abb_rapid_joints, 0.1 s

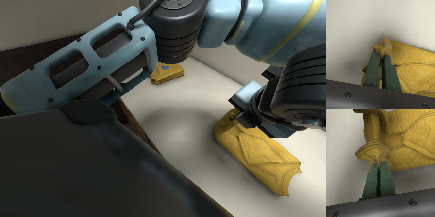R joints 144 21 -96 119 -101 84 -63, 476 -29 161, 47 4 -88, -26 -95 -18, 3. L joints 141 -9 -103 56 -81 87 46, 607 -64 160, 24 11 -97, -27 -95 -17, 6. Torso joints 314. Base. Head 38 53. Camera 201 45 426, 48 37 -80, 61 -79 0
T_ROB_R: MoveAbsJ [143.6,21.1,-96.0,119.1,-100.7,83.7,-63.1], vmax, fine, tool0;
T_ROB_R: g_MoveTo 2.6;
T_ROB_L: MoveAbsJ [141.4,-8.8,-103.2,56.0,-81.2,86.7,45.9], vmax, fine, tool0;
T_ROB_L: g_MoveTo 6.2;
Set_torso [314.4];
Set_base [0.0,0.0,0.0];
Set_head [37.8,53.0];

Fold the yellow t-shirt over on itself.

T_ROB_R: MoveAbsJ [143.2,19.1,-95.7,117.3,-101.1,83.2,-64.0], vmax, fine, tool0;
T_ROB_R: g_MoveTo 0.0;
T_ROB_L: MoveAbsJ [141.6,-6.1,-103.5,58.6,-81.4,86.5,46.9], vmax, fine, tool0;
T_ROB_L: g_MoveTo 3.6;
Set_base [-1.2,-5.2,-0.7];
